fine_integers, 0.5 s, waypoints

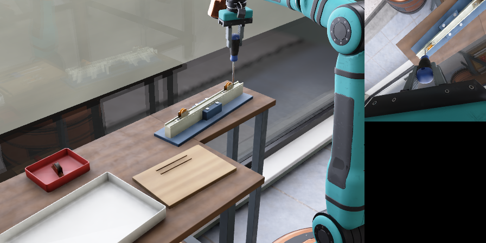R 679 -114 228, 0 0 -100, 29 96 0, 31. Camera -470 968 817, 70 -51 -50, -60 -80 -1
67889,-11404,22840,-4587,-31054,-14,3110

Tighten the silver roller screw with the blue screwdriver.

67472,-11691,22612,-21958,-22442,-8,2160
